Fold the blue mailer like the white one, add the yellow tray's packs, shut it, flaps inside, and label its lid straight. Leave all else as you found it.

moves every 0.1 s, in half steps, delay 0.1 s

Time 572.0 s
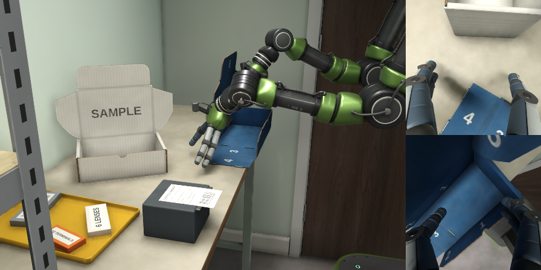C520 R539596588489597521583497556100t500441645i512558647m488558647e641571598 L496611525451587492481499598126t500575646i512426647m488426647e612571500

hold
hold
R497532506504492504500
R491564513509484505500
R491588515509484505500
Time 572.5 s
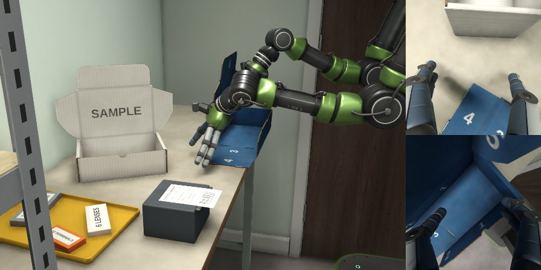C520 R539598589487597522581497558100t500441645i512558647m488558647e642571598 L496611524451587492481498598126t500575646i512426647m488426647e612571500

R491588513504488504500
R495578511
R497562506 L507498505
R500548502 L529498527494498497500
R502536502500500502500 L557498549487496493500
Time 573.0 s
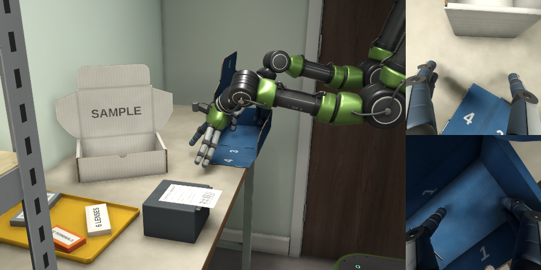C520 R537615591484596524577497563100t500441645i512558647m488558647e645572599 L496611525451587491480499598126t500575646i512426647m488426647e613571500

R502522502 L584498540487498495500
Rt500500501 L600500521492504499500
R504518504m500498501 L602504516496510502500
Rm500497501 L596508533498514504500
L574508559498514504500
